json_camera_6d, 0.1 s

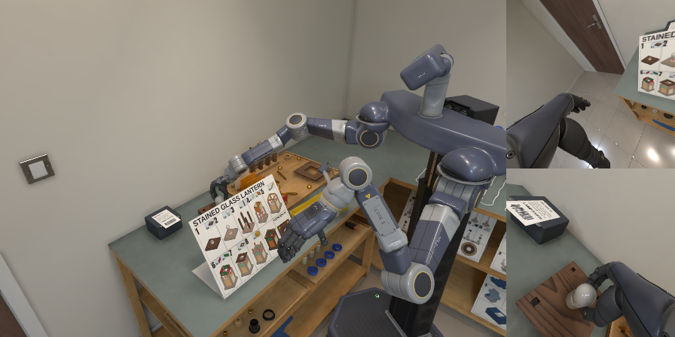R -152 142 1532, 5 87 50, -81 -25 52, 34, tips 10 22 124, 23 72 125, 6 69 125, -10 42 57, -22 41 52. L 129 202 847, 5 87 49, 96 -17 20, 96, tips 15 12 123, 21 -106 124, 4 -106 125, -13 -107 122, -28 -104 102. Base. Camera 963, -4 -87 -49
{"right": {"position": [-0.152, 0.142, 1.532], "rotation": [-0.580, 0.428, -0.693, -0.813, -0.254, 0.524], "gripper": 0.034, "thumb": [0.010, 0.022, 0.124], "index": [0.023, 0.072, 0.125], "middle": [0.006, 0.069, 0.125], "ring": [-0.010, 0.042, 0.057], "little": [-0.022, 0.041, 0.052]}, "left": {"position": [0.129, 0.202, 0.847], "rotation": [-0.261, -0.467, 0.845, 0.964, -0.168, 0.205], "gripper": 0.096, "thumb": [0.015, 0.012, 0.123], "index": [0.021, -0.106, 0.124], "middle": [0.004, -0.106, 0.125], "ring": [-0.013, -0.107, 0.122], "little": [-0.028, -0.104, 0.102]}, "base": [0.000, 0.000, 0.000]}

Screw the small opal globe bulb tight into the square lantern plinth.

{"right": {"position": [-0.155, 0.145, 1.528], "rotation": [-0.454, 0.454, -0.766, -0.890, -0.187, 0.416], "gripper": 0.037, "thumb": [0.010, 0.020, 0.124], "index": [0.023, 0.074, 0.125], "middle": [0.006, 0.071, 0.125], "ring": [-0.010, 0.041, 0.058], "little": [-0.021, 0.041, 0.052]}, "left": {"position": [0.129, 0.202, 0.847], "rotation": [-0.261, -0.467, 0.845, 0.964, -0.168, 0.205], "gripper": 0.096, "thumb": [0.015, 0.012, 0.123], "index": [0.021, -0.106, 0.124], "middle": [0.004, -0.106, 0.125], "ring": [-0.013, -0.107, 0.122], "little": [-0.028, -0.104, 0.102]}, "base": [0.000, 0.000, 0.000]}
